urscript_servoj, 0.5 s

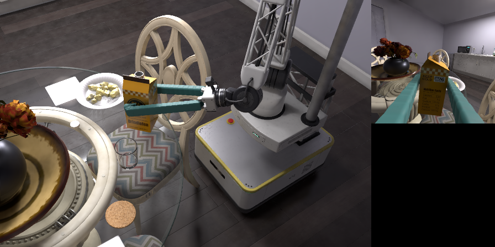R joints -33 13 138 -91 72 -27, 744 -23 922, 65 -71 -26, -74 -66 -7, 96. Torso joints 151. Camera 1134 888 1853, -38 -56 -74, -84 54 1
servoj([-0.5726, 0.2193, 2.4073, -1.5874, 1.2557, -0.4670])
rq_move(126)
set_torso([0.151])

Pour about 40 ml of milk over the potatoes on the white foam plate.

servoj([-0.3402, 0.2162, 2.3989, -1.8573, 1.1296, -0.1241])
rq_move(148)
